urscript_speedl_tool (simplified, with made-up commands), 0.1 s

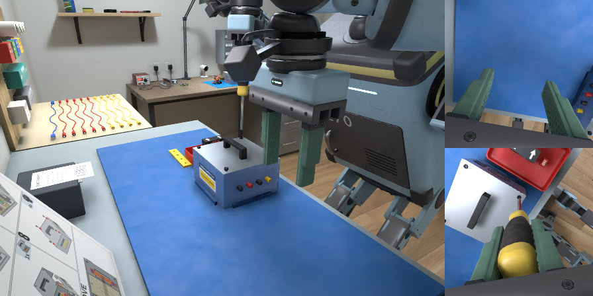R 46 106 672, -3 100 1, 30 0 95, 29. L 80 166 322, 0 100 0, -48 0 88, 55. Base. Camera 365, 0 40 92, 100 1 0

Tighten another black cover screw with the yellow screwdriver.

right: speedl(in_tool([0.000, -0.007, -0.009, 0.04, -0.08, -2.21]), a=5)
right: rq_move(255)
left: speedl(in_tool([0.000, 0.000, 0.000, 0.00, 0.00, 0.00]), a=5)
left: rq_move(127)
set_base([0.000, 0.000, 0.00])
